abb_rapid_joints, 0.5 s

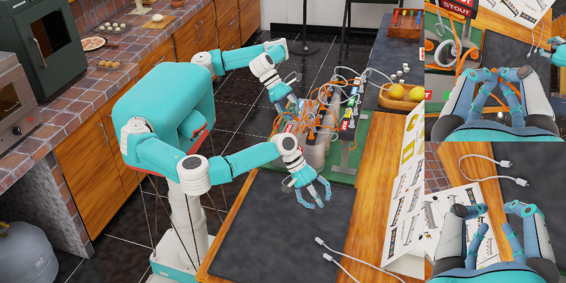R joints 86 45 -72 78 -122 77 116, 666 -231 164, 58 -18 -79, -33 84 -43, 36, tips 0 -24 123, 25 0 123, 0 25 124, -25 0 123. L joints 91 44 -56 111 -115 86 55, 507 55 275, 63 -25 -74, 62 -41 67, 5, tips 0 13 121, 4 0 117, 0 -5 116, -16 0 122. Torso joints 453. Base. Camera 855 -1199 1138, -39 70 -59, 91 41 -11
T_ROB_R: MoveAbsJ [85.8,45.0,-71.6,78.1,-122.3,77.5,115.9], vmax, fine, tool0;
T_ROB_R: g_MoveTo 35.7;
T_ROB_R: Set_thumb [0.0,-24.3,123.2];
T_ROB_R: Set_index [24.7,0.0,123.4];
T_ROB_R: Set_middle [0.0,24.7,123.6];
T_ROB_R: Set_ring [-25.0,0.0,123.0];
T_ROB_L: MoveAbsJ [90.7,43.9,-56.3,111.2,-115.1,85.6,54.9], vmax, fine, tool0;
T_ROB_L: g_MoveTo 4.7;
T_ROB_L: Set_thumb [0.0,13.0,120.8];
T_ROB_L: Set_index [4.5,0.0,116.7];
T_ROB_L: Set_middle [0.0,-5.0,116.1];
T_ROB_L: Set_ring [-15.7,0.0,122.3];
Set_torso [452.7];
Set_base [0.0,0.0,0.0];

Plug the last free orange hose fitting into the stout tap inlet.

T_ROB_R: MoveAbsJ [85.9,45.0,-71.6,78.1,-122.3,77.5,115.9], vmax, fine, tool0;
T_ROB_R: g_MoveTo 36.4;
T_ROB_R: Set_thumb [0.0,-24.8,123.7];
T_ROB_R: Set_index [25.8,0.0,123.4];
T_ROB_R: Set_middle [0.0,24.4,123.4];
T_ROB_R: Set_ring [-25.4,0.0,123.7];
T_ROB_L: MoveAbsJ [82.7,53.1,-52.0,123.2,-115.4,90.7,86.7], vmax, fine, tool0;
T_ROB_L: g_MoveTo 0.0;
T_ROB_L: Set_thumb [0.0,-8.8,106.3];
T_ROB_L: Set_index [-16.5,0.0,99.2];
T_ROB_L: Set_middle [0.0,16.9,99.7];
T_ROB_L: Set_ring [18.4,0.0,95.4];
Set_base [0.2,0.0,0.0];
